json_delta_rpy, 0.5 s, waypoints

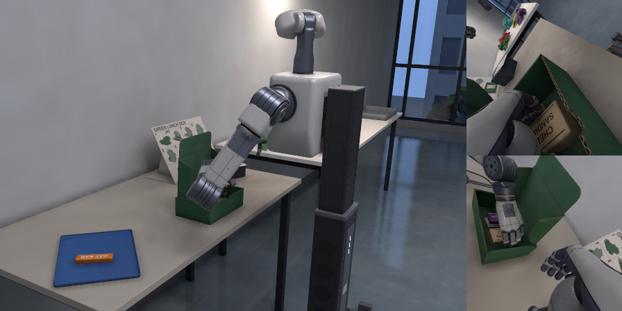R 378 -257 981, 1 0 -100, 76 65 1, 57, tips 15 11 124, 21 83 125, 4 83 125, -13 84 122, -27 85 109. L 423 -46 804, 25 -4 -97, -4 100 -5, 56, tips 15 -9 124, 21 -79 126, 4 -79 125, -13 -80 121, -27 -75 109. Base. Camera -541 1512 1509, 48 -84 -26, -86 -50 3

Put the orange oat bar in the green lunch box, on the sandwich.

{"right": {"thumb": {"thumb_x": -0.3, "thumb_y": -0.3, "thumb_z": 0.0}, "index": {"index_x": 0.0, "index_y": -0.6, "index_z": 0.1}, "middle": {"middle_x": 0.0, "middle_y": -0.4, "middle_z": -0.1}, "ring": {"ring_x": 0.1, "ring_y": -0.6, "ring_z": -0.1}, "little": {"little_x": -0.1, "little_y": -0.3, "little_z": 0.1}}, "left": {"position": {"x": -1.8, "y": 0.1, "z": 29.3}, "grip": 0.67, "thumb": {"thumb_x": 0.0, "thumb_y": 2.4, "thumb_z": 0.0}, "index": {"index_x": -0.1, "index_y": -7.0, "index_z": 0.0}, "middle": {"middle_x": 0.0, "middle_y": -7.1, "middle_z": 0.0}, "ring": {"ring_x": 0.0, "ring_y": -6.3, "ring_z": 0.0}, "little": {"little_x": 0.0, "little_y": -14.2, "little_z": 0.1}}}
